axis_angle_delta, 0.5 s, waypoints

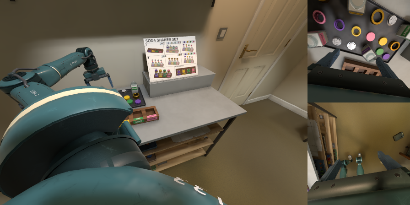R 516 -219 280, 0 0 -100, 0 -100 0, 110. L 150 723 156, 10 -7 -99, 97 -21 11, 110. Base. Head 54 40. Camera 80 69 512, 45 62 -64, 81 -59 0

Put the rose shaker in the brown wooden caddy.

right position: 0.0 0.0 0.0
left position: -14.3 3.3 -0.6; rotation: 0.19 0.37 0.91 13.6
base: 0.0 0.0 0.0
head: -0.1 0.0
